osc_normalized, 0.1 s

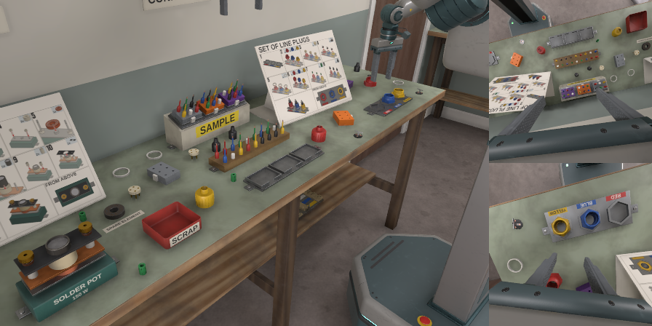R 513 -270 77, -1 0 -100, 30 95 0, 68. L 615 433 426, 0 0 -100, 0 100 0, 128. Base. Camera -352 1273 651, 64 -57 -52, -66 -75 0

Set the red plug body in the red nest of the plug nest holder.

[0.097, -0.080, 0.006, -0.003, -0.002, -0.108, -0.06, 0.000, 0.000, 0.000, 0.000, 0.000, 0.000, -1.00, 0.000, 0.000, 0.000]
